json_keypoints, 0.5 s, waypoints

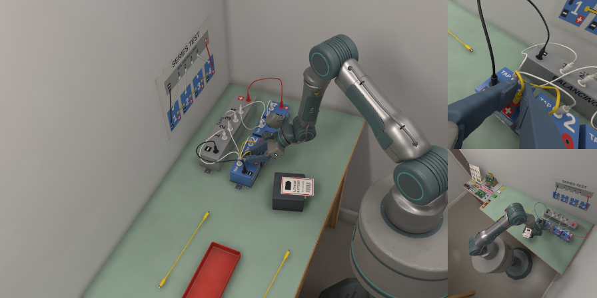R 639 -69 86, 69 43 -58, 53 -85 0, 10. Camera -12 893 1447, 41 -52 -75, -83 -56 -7
{"arm": {"points": [556.1, -121.2, 156.1, 630.5, -56.5, 86.2, 646.6, -82.0, 86.2]}}

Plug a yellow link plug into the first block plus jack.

{"arm": {"points": [555.2, -121.5, 156.8, 626.4, -51.7, 86.6, 648.9, -87.5, 86.7]}}
